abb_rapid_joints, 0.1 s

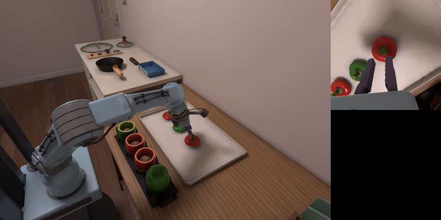R joints 66 42 76 98 -83 70 -141, 586 -205 72, 36 -22 -91, -52 -85 0, 22. Torso joints 298. Camera 223 -631 587, 40 70 -59, 87 -50 0
MoveAbsJ [66.3,41.8,75.8,98.1,-83.3,70.2,-140.6], vmax, fine, tool0;
g_MoveTo 22.5;
Set_torso [297.7];

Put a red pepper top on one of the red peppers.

MoveAbsJ [65.7,42.5,74.9,98.1,-84.0,69.3,-139.9], vmax, fine, tool0;
